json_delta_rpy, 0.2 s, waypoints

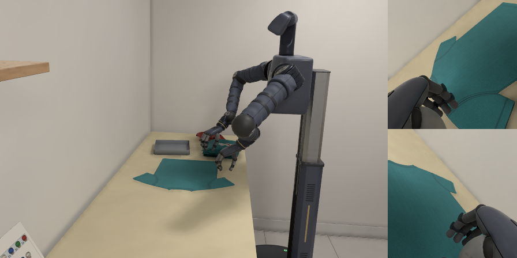R 406 -174 100, 16 18 -97, 82 52 24, 32, tips 15 24 124, 21 70 126, 4 70 126, -13 71 122, -28 73 109. L 320 121 94, 7 -1 -100, -100 5 -7, 32, tips 15 -23 124, 21 -70 125, 4 -70 125, -13 -71 122, -28 -73 109. Base. Camera 390 1872 726, 5 -97 -24, -100 -6 3

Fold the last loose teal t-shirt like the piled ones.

{"right": {"position": {"x": -6.3, "y": -2.9, "z": -8.2}, "rotation": {"roll": -1.9, "pitch": 3.1, "yaw": -8.6}, "thumb": {"thumb_x": 0.1, "thumb_y": 0.3, "thumb_z": 0.0}, "index": {"index_x": 0.0, "index_y": 0.1, "index_z": 0.0}, "middle": {"middle_x": 0.0, "middle_y": 0.1, "middle_z": 0.0}, "ring": {"ring_x": 0.0, "ring_y": 0.1, "ring_z": 0.0}, "little": {"little_x": 0.1, "little_y": 0.5, "little_z": 0.0}}, "left": {"position": {"x": -5.8, "y": -1.3, "z": -8.7}, "rotation": {"roll": 0.3, "pitch": 1.1, "yaw": 0.0}, "thumb": {"thumb_x": 0.1, "thumb_y": 0.3, "thumb_z": 0.0}, "index": {"index_x": 0.0, "index_y": -0.1, "index_z": 0.0}, "middle": {"middle_x": 0.0, "middle_y": 0.1, "middle_z": 0.0}, "ring": {"ring_x": 0.0, "ring_y": 0.1, "ring_z": 0.0}, "little": {"little_x": 0.0, "little_y": -0.2, "little_z": 0.0}}, "base": {"forward": 0.1, "left": 0.0, "turn_left": 0.0}}
